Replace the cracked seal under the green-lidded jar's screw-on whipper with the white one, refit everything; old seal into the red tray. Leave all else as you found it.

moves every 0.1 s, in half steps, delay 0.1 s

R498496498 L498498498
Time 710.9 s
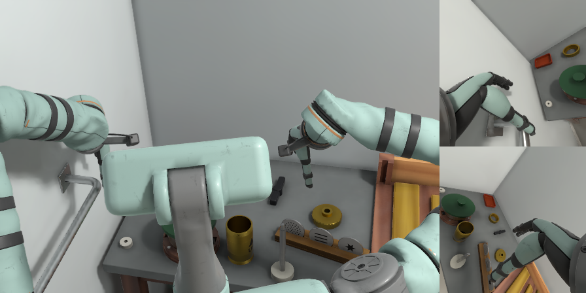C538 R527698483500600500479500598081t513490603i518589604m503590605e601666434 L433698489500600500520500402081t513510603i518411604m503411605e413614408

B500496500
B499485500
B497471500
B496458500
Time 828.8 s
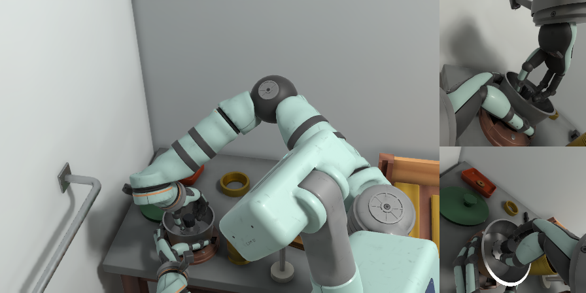C538 R469750503500600500559500581030t512518604i518561605m503560605e517673503 L468756500557517580581500442081t512512603i517400598m503402601e455752378

R500496498500392500500
R500496498500392500500
R502496498500392502500
R502496498498392502500
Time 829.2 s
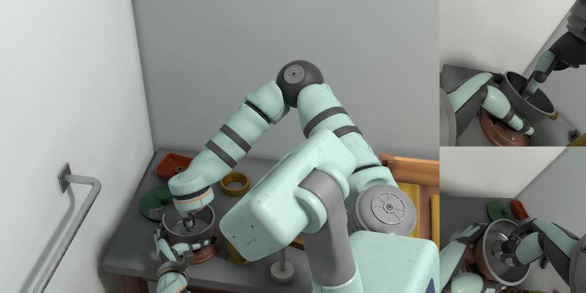C538 R469750503501600501469500595030t512518604i518561605m503560605e534668510 L468756500557517580581500442081t513512602i517400598m503402601e455752378

R502496498498392500500
R502496498500392500500
R502496500500396502500t500502500i500498500m500498500
R502496502498418502500t500504500i500496500m500496500
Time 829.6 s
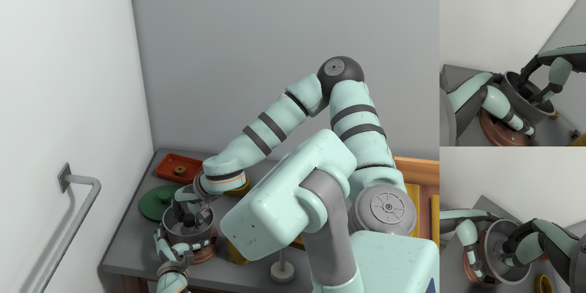C538 R470750503501600501409500542029t512518604i518560605m503560605e553672514 L468756500557517580581500442081t513512602i517400598m504402601e455752378

R500496502498446502500i500496500
R500496500498472500500t500504500i500501500m500501500
R500496498500492500500t500503500
Rt500499500i500499500m501500500
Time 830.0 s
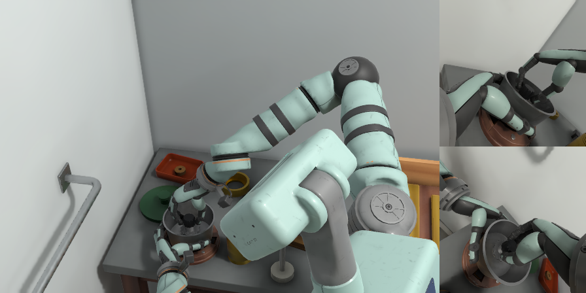C538 R470750503500600501401500517024t513522604i518560605m503559605e557672514 L468756500557517580581500442081t513512602i517400598m504403601e455752378

Rt501506499i500494499m500496500
Rt501512497i499490498m500494499
Rt502516495i499489497m500494498
R502498498500526500500
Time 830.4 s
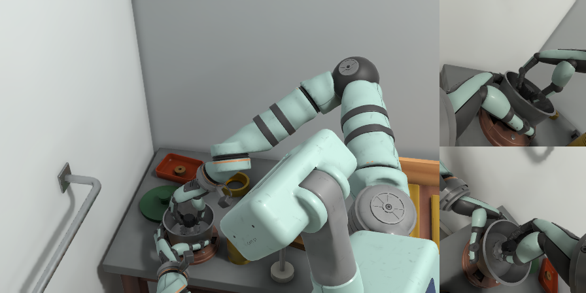C538 R470750503500600500402500518020t513523604i518557605m503556605e557672514 L468756500557517580581500442081t513512602i517400598m504403601e455752378

R502498498500570500500t501516495i500489497m500494498
R500498498500600500500e436492494
R500498498500610500500
R500496498502610500500
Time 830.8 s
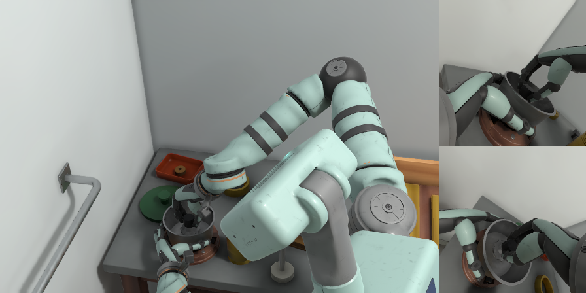C538 R470750503500600499433501574020t512524604i519556605m503556605e546671513 L468756500557517580581500442081t512512602i517400598m504403601e455751378

R502498498502610500500 Lm499502501
R502498500500612500500
R502498498500612498500
R504498499500610498500
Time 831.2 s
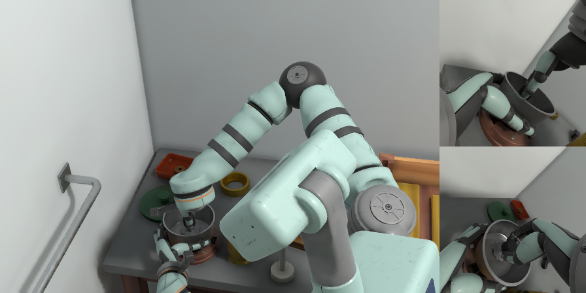C538 R469750503500600499510501599020t512523604i519556605m503555605e527670507 L468756500557517580581500442081t512512602i518400598m503403601e455752378

R504498499500610498500
R504496499500610498500
R504498499500610500500
R504498499500610500500
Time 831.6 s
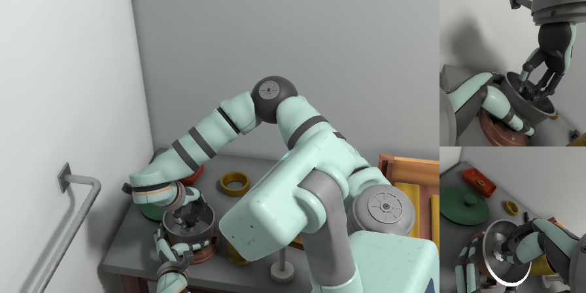C538 R469750503500600499581500559020t512523604i519556605m503555605e516675503 L468756500557517580581500442081t513512602i517401598m503403601e455752378

R504498499500610500500
R504498497500608500500
R504498497500610500500
R504498499500610500500
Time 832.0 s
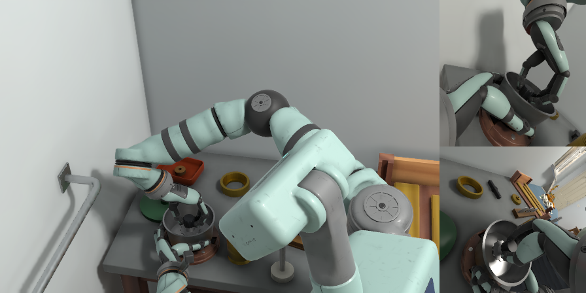C538 R469750503500600500599500489020t512523604i519556605m503555605e514681504 L468756500557517580582500442081t512513602i517401598m503403601e455752378

R504498499500608500500
R504498499500608502500
R504498499500610502500t503517495i498491497m501496499
R504498499500612502500
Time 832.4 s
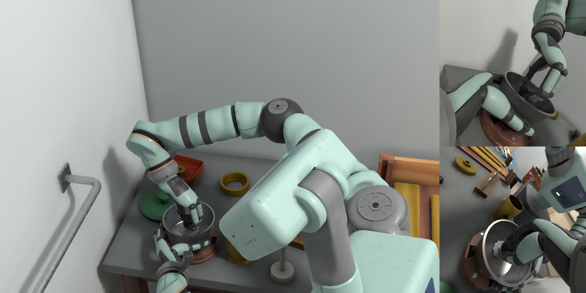C538 R469750503500600500551500414020t512523604i518555605m503555605e526693512 L468756500557517580581500442081t512513602i517401598m503403601e455752378

R502498498500610502500
R502498498500610502500
R502498498500612502500
R502498498500612502500
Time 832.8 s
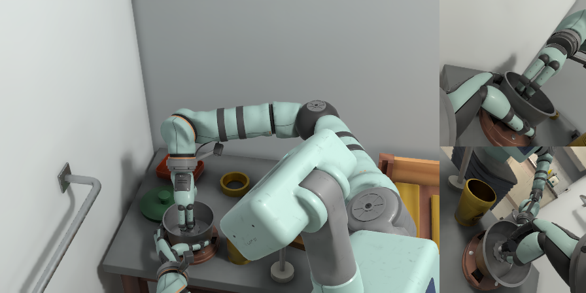C538 R470750503501600500480500402020t512523604i517555605m504555605e540698517 L468756500557517580581500442081t512513602i517401598m503403601e455752378

R502498500502612502500 Lt501494502m501501500
R502498500502596502500t502509498i500495499m500498499
R500496498499570504500t500499500i500499500m500499500
R500496498499542504500i500501500m500501500
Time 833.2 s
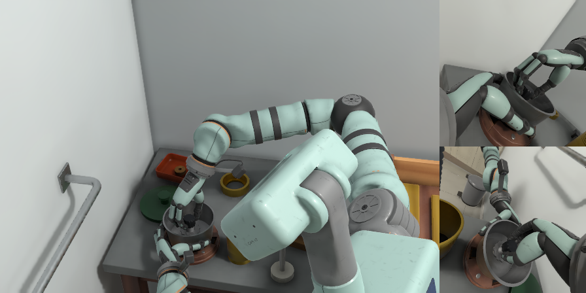C538 R470750503501600499415500447021t511522604i518556605m504556605e560696519 L468756500557517580581500442081t512512602i517400598m503402601e455752378

R500496498502518502500t501499500i500502500m500501500
Rt501498500i500502500m500502500
Rt501498500i500503500m500502500
Rt501498500i500501500m500502500
R502496498m500502500
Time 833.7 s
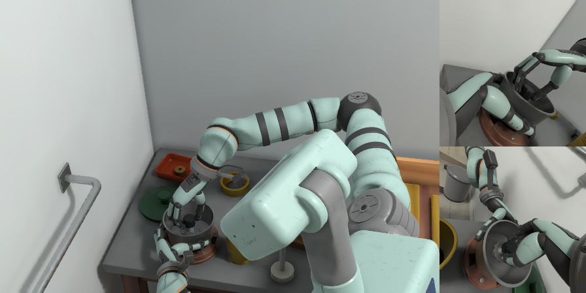C538 R470750503500600500411500454027t511519604i518559605m504558605e561695519 L468756500557517580581500442081t512512602i517400598m503402601e455751378

Rt501499500i500501500m500502500
R502498500
hold
hold
Lt500496502m500503501
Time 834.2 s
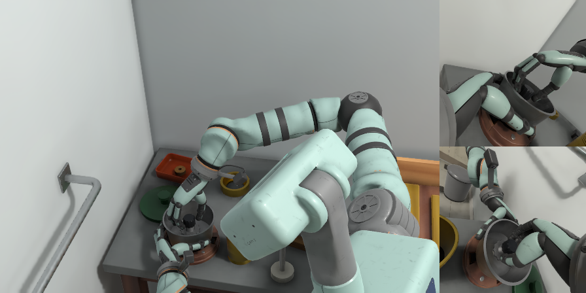C538 R470751503500600500411500454029t512518604i518560605m504561605e562695519 L468756500557517580581500442081t512512602i517400598m503402601e455751378

hold
R503496496500492500500
R502496498500454500500
R500498498502412500500
R498498498500394500500
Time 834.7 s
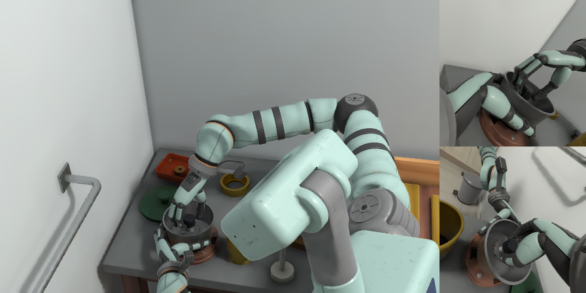C538 R470751504500600500432500427029t512518604i518560605m504561605e556698519 L468756500557517580581500442081t512513602i517400598m503402601e455751378

R498496498500390500500
R501494496500388500500
R501494496502388500500
R501496496502388500500
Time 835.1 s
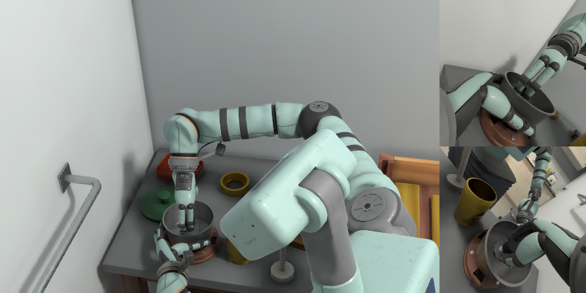C538 R470751504499600499510499400029t512518604i518560605m504561605e536698516 L468756500557517580581500442081t512513602i517400598m503402601e455752378

R501496496502390498500
R501494496502390498500
R502494498504388501500
R502496498504388501500 Lt502495502
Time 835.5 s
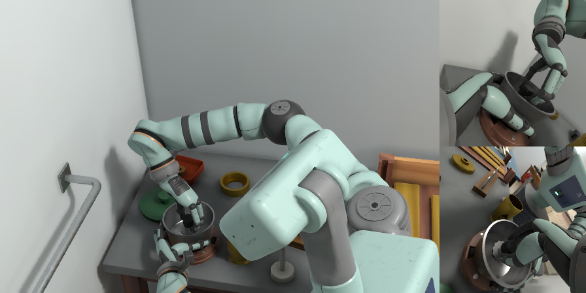C538 R470751503499600499580500440029t512518604i518560605m504561605e520690509 L468756500557517580581500442081t512513602i517400598m503402601e455752378

R502496498504390499500
R502496498502390498500
R502496498502388500500
R502496498502388500500
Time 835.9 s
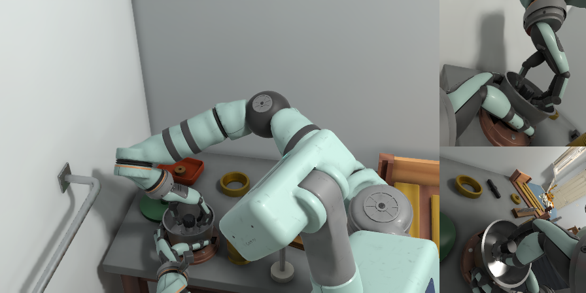C538 R470751503500600499600500509029t512518604i518560605m504561605e514682504 L468756500557517580581500442081t513513602i517400598m503402601e455752378

R502494498502390500500
R500494498500392500500
R500496498500392500500
R500498498500390500500
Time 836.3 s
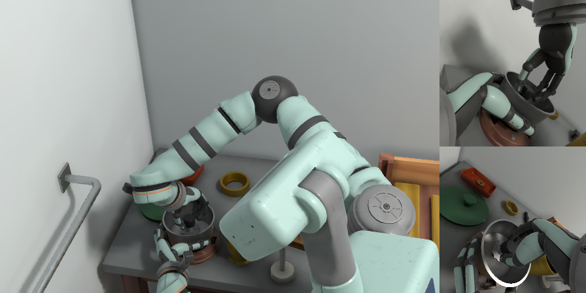C538 R470750503500600500559500581029t512518604i518560605m504561605e517674504 L468756500557517580581500442081t513512603i517400598m503402601e455752378

R502496498500390500500
R502496498500392500500
R502496498500392502500
R500496498500392502500
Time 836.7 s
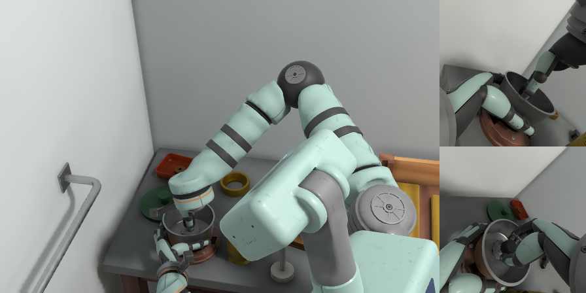C538 R469750503501600500479500598029t512518604i518560605m504561605e530669508 L468756500557517580581500442081t513512603i517400598m503402601e455752378

R502496498500392500500
R502496498498392500500
R502498500498396502500t500502500i500499500m500497500
R500496502498418502500t500505500i500496500m500495500
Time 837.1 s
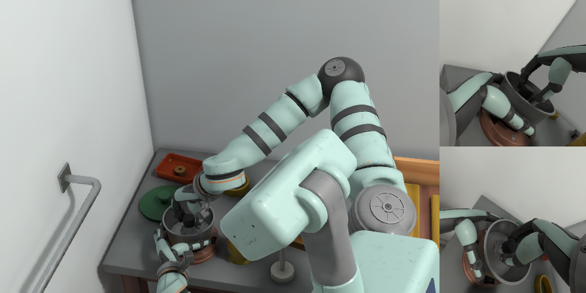C538 R470750503501600501409500542029t512519604i518560605m504560605e554672515 L468756500557517580581500442081t513512603i517400598m503402601e455752378

R500496502498446502500m500495500
R500496500500474502500t500504500i500496500m500495500
R500496498500492500500t500499500i500501500m500499500
Rt500506499i500497499m500499499 Lt500495501
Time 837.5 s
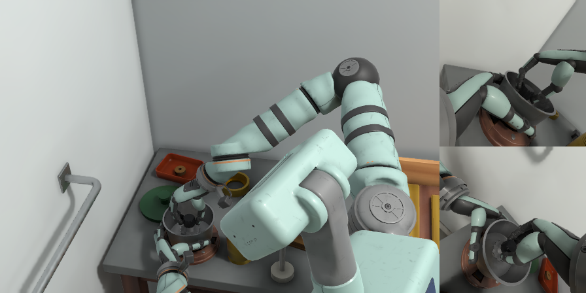C538 R470750503500600501402500518022t513522604i518558605m504556606e557673515 L468756500557517580581500442081t513513602i517400598m503402601e455752378

Rt501513497i499492498m500497498
R502498498500508500500t500510498i500494499
R502498498500548500500t500510497
R500496498500588500500i500493498e450494496
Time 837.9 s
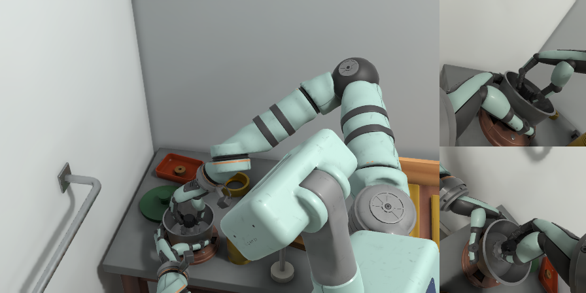C538 R470750503501600500405501532020t512524604i518557605m503556605e556673515 L468756500557517580581500442081t512512602i517400598m503402601e455752378

R500496498500608500500t501510497m500496499
R500496498502612500500i499493498
R500496498502610500500t502511497
R500496500502610500500t502513496i499493498
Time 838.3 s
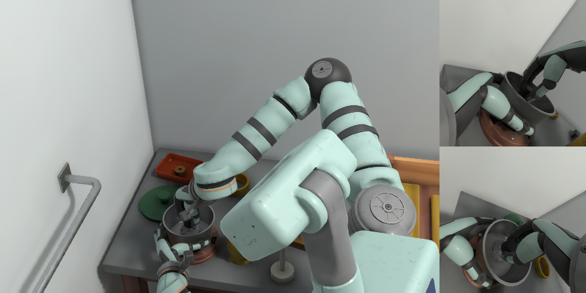C538 R469750503500600500459500591020t512523604i518556605m503556605e538670512 L468756500557517580581500442081t513512602i517400598m503403601e455752378

R502498500500612500500t503515496i499492498m500495499
R502498498500612498500t503516495i499492498
R502496498500612498500
R502496498500610498500
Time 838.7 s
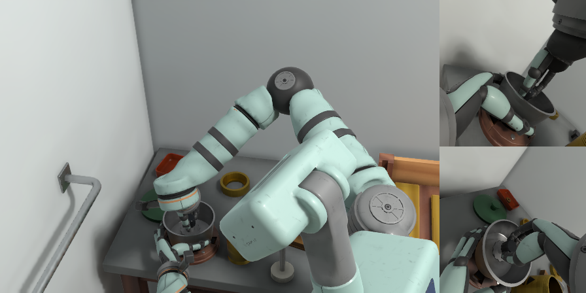C538 R469750503500600500541500591020t512523604i518556605m503555605e521672505 L468756500557517580581500442081t512512602i517400598m503403601e455752378

R502498498500610500500
R504498499500610500500
R504496499500610500500
R502496498500608500500
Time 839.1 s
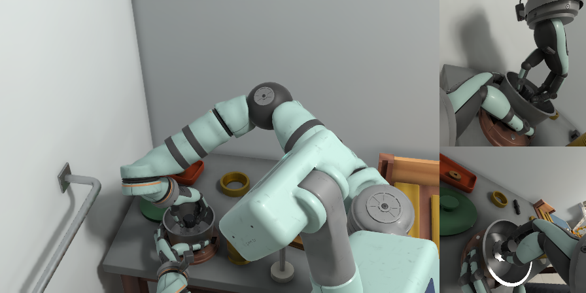C538 R469750503500600500595500530020t512523604i518556605m503555605e514679503 L468756500557517580581500442081t512512602i518400598m503403601e455752378

R502498498500608500500
R502496498500608500500
R504496499500610500500t502514496m501496498
R504498497500610502500t502512497i499493498m501497498
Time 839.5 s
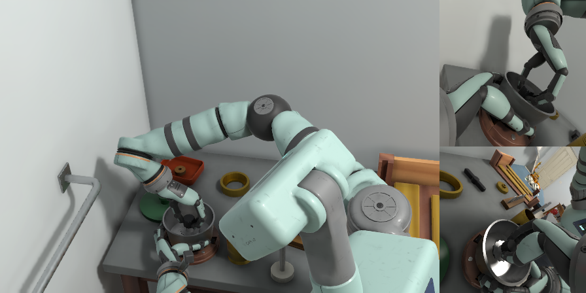C538 R469750503500600500587500450020t512523604i518556605m503555605e517688507 L468756500557517580581500442081t512512602i518400598m503403601e455752378

R504498499500610502500t502514496i499492498m501496498
R502498498500610500500t503516495m500496498
R503498496500610500500
R503498496502610502500
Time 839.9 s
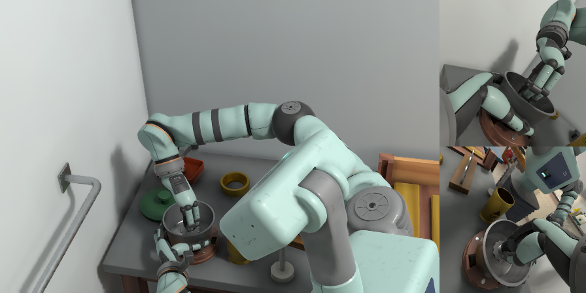C538 R469751503501600500531500405020t512523604i518556605m504555605e528695513 L468756500557517580581500442081t512512602i518400598m503403601e455752378

R503496496502610502500i499491498 Lm499502500
R502496498500610502500
R500498498500610502500
R501496496502608502500t502511497i500493498m500496499
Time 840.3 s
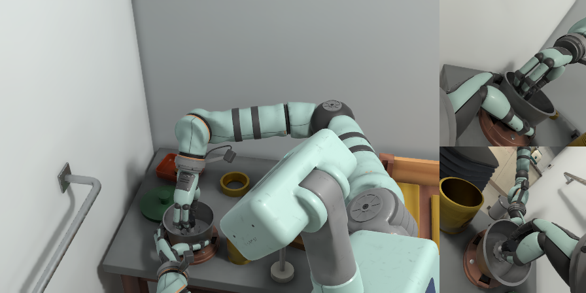C538 R470751504501600500442501419020t512524604i517557605m503556605e553700519 L468756500557517580581500442081t512512602i517400598m503403601e455752378

R501496496499584504500t500504499i500497499m500499499
R501496496499554504500t500499500i500501500m500501500
R501496496502528502500t500499500m500501500
Rt500498500i500502500m500502500
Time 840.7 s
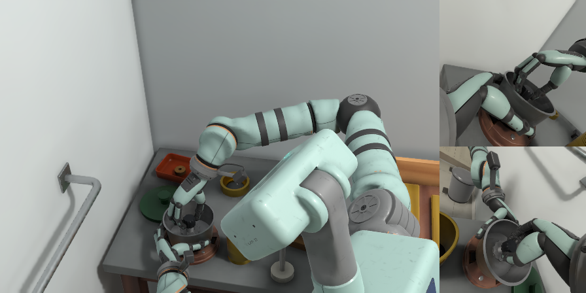C538 R470751503500600500412500453023t511522604i518558605m503557605e561697519 L468756500557517580581500442081t512512602i517400598m502403601e455751378

Rt501498500i500502500m500502500
R500496498i500502500m500502500
R500496498500492500500
R500498498500454500500t500498500m500501500
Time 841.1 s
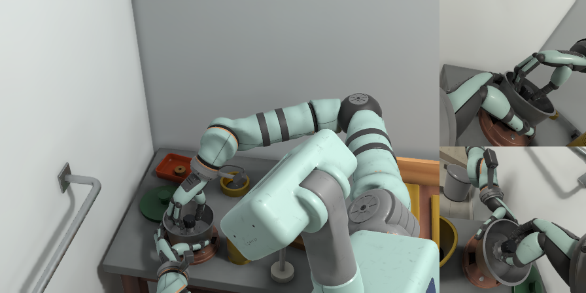C538 R470751503500600500412500452027t512520604i518560605m503559605e561697519 L468756500557517580581500442081t512512602i517400598m502403601e455752378

R500498498502412500500m500501500
R501496496500392500500t500498500
R501496496500388500500
R501496496500390500500m500501500
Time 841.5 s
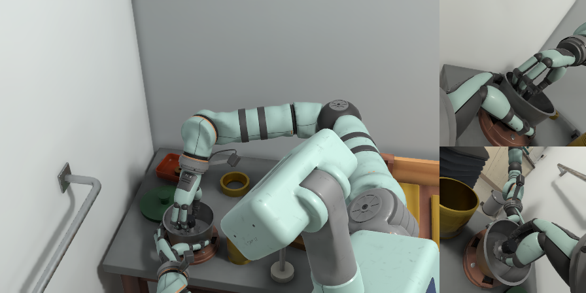C538 R470751504500600500468500405029t512518604i518560605m503560605e546700518 L468756500557517580581500442081t512512602i517400598m502403601e455752378

R501494496502390500500
R501494496502388500500
R501496496502388498500
R501496496504390499500
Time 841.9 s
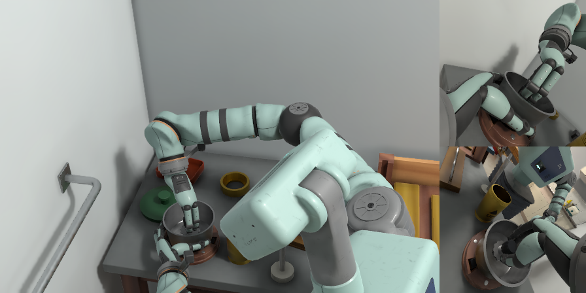C538 R470751503499600499549499413030t512518604i518560605m503561605e527695513 L468756500557517580581500442081t512512602i517400598m502403601e455752378

R500494498504388501500
R502494498502388500500
R502496498502390498500
R502496498504388499500
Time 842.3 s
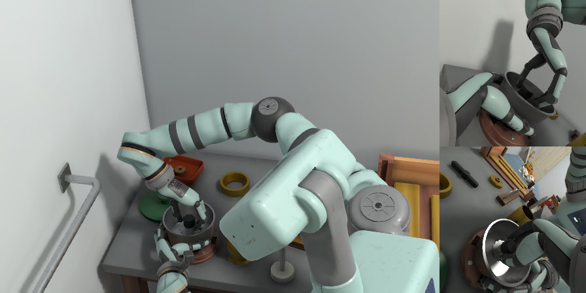C538 R469751503499600498597500477030t512518604i518560605m503561605e515685505 L468756500557517580581500442081t512512602i517400598m502403601e455752378

R502496498504388501500
R502496498502390500500
R502496498502390500500
R500496498500390500500
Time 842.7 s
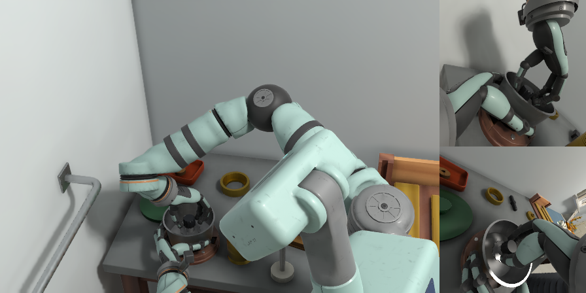C538 R470751503500600500587500549030t512518604i518560605m503561605e515678503 L468756500557517580581500442081t512512602i517400598m502403601e455752378

R500496498500390500500
R502496498500392500500
R502496498500392500500 Lm501502501
R502496498500392500500
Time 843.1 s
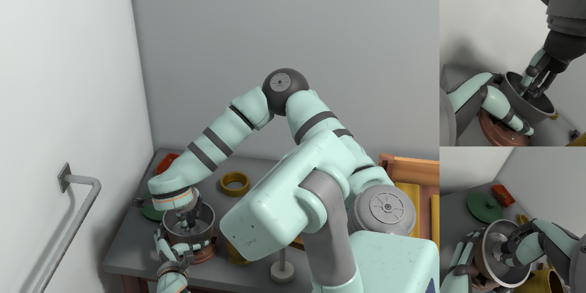C538 R469751504501600500511500599030t512518604i518560605m503561605e526670507 L468756500557517580581500442081t512512602i517400598m503403601e455752378

R501496496500392500500
R500496498500392502500
R502496498500392502500
R502498498500392500500
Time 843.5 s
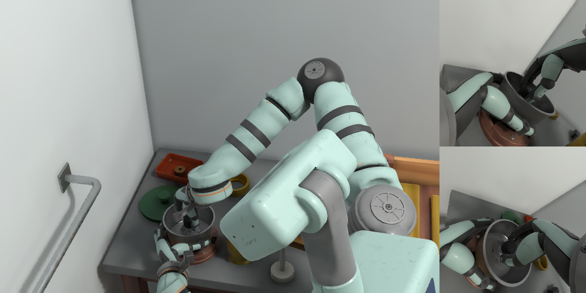C538 R469750503501600501434500575030t512518604i518560605m503561605e545671513 L468756500557517580581500442081t512512602i517400598m503403601e455752378

R502498500498396500500t501502500i500497500m500498500
R500496502498418502500t501504500i500495500m500496500
R500496502498446502500i500495500m500496500
R500496500498472502500t500503501i500499500m500496501
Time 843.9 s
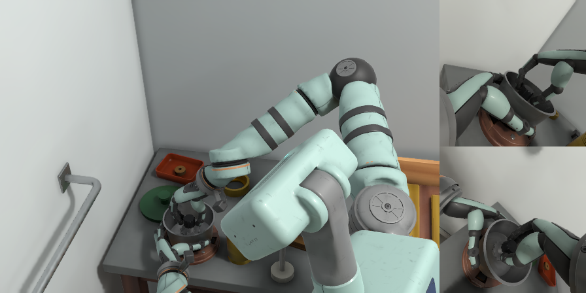C538 R470751503501600501402500521024t513521604i518558606m503558605e556673515 L468756500557517580581500442081t512512602i517400598m503403601e455752378

Rt500503501m500496501
R502496498500500500500t500498500i500501500m500495500
Rt500501500i500498500m500499500
R500498498500508500500t500507498i500494498m501497498
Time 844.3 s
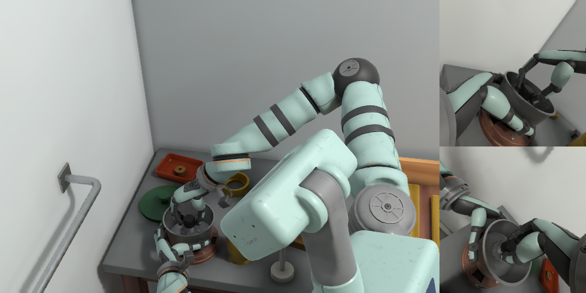C538 R470750503500600500402500517023t513521605i518558606m503555606e557673515 L468756500557517580581500442081t512512602i517400598m503403601e455752378

R503498496500546498500t501511497i500492498m501496498
R503498496500588498500t501512497i499492498m500495498e448494495
R500496498500608500500t502512497i499491498m500494498
R500496498502612502500t502514496i499490497
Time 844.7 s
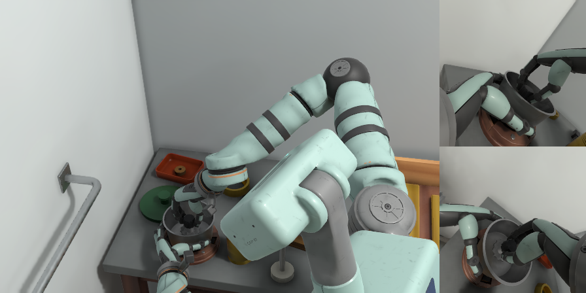C538 R470751503501600499425501566020t512523604i518556605m503555605e548672514 L468756500557517580581500442081t512512602i517400598m503403601e455752378

R500496498502612500500t502516496i499489497m500494498
R500496498502612500500t503517495
R500496498502612498500
R502496498500610498500
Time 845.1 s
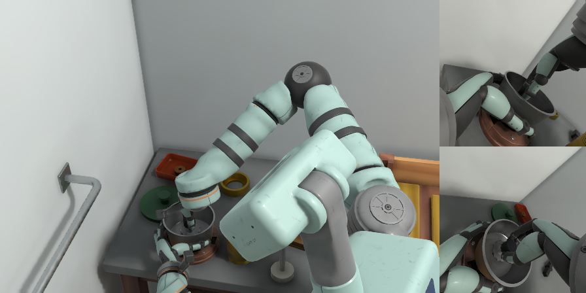C538 R469751503500600499500501600020t512522604i518555605m503554605e529671509 L468756500557517580581500442081t512512602i517400598m503403601e455752378

R502496498500610500500
R502496498502610500500
R502498498502610498500
R502496498500610498500
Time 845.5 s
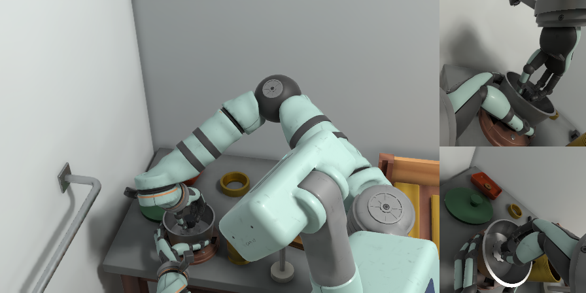C538 R469751503500600500575500567020t512522604i518555605m503554605e517675504 L468756500557517580581500442081t512512602i517400598m503403601e455752378

R502496498500610500500
R502498498500608500500
R502498498500608500500
R502496498500608500500
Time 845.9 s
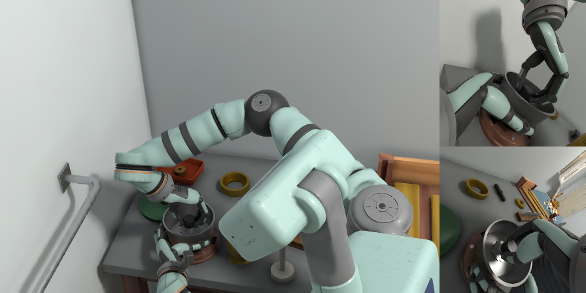C538 R469751503500600499600500499019t512523604i518555605m503554605e514681503 L468756500557517580581500442081t512512602i517400598m503403601e455752378

R502496498502608500500
R502498498502610500500
R502498498500610502500
R502498498500610502500
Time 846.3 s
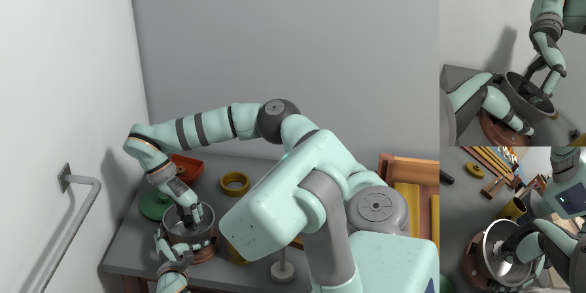C538 R469751503500600500559500419019t512523604i518556605m503554605e524693511 L468756500557517580581500442081t512512602i517400598m503403601e455752378

R502498498500610500500
R502498498500610500500
R502498498502610502500
R502498498502610502500t505517495
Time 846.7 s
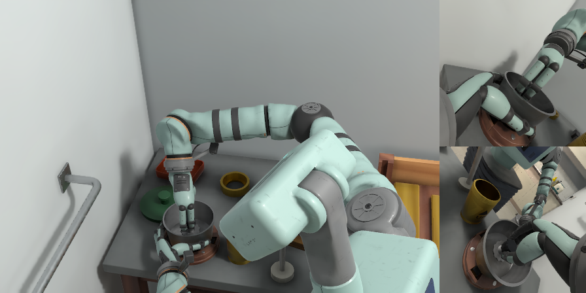C538 R469751503501600500480501402019t512523604i518556605m503554605e543700518 L468756500557517580581500442081t512512602i517400598m503403601e455752378

R502498498500610502500
R500496498500606502500t504513497i500491498m501496499
R501496496500584502500t500504499i500497499m500498499
R501496494501556504500t499499500i499500500m500501500
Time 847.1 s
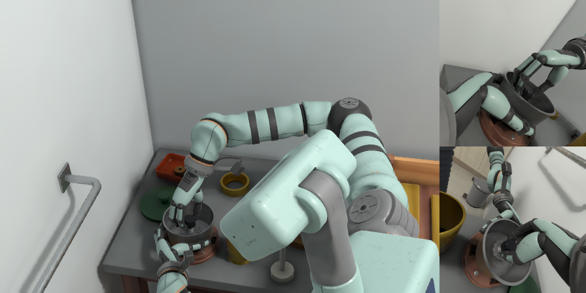C538 R470751504501600499418500443020t513523604i518557606m503555606e559698519 L468756500557517580581500442081t512512602i517400598m503403601e455752378

R501496496502528502500t499499500i499501500
Rt500498500i500502500m500502500
Rt500498500i500502500m500502500
Rt500497500i500503500m500503500
Rm500503500
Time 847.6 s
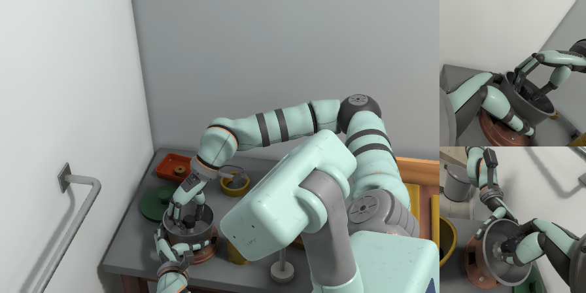C538 R469751504500600500411500454025t512520604i518559606m503557606e561697519 L468756500557517580581500442081t512512602i517400598m503403601e455752378

Rt501498500i500501500m500503500
R501498496
R501498494
hold
hold
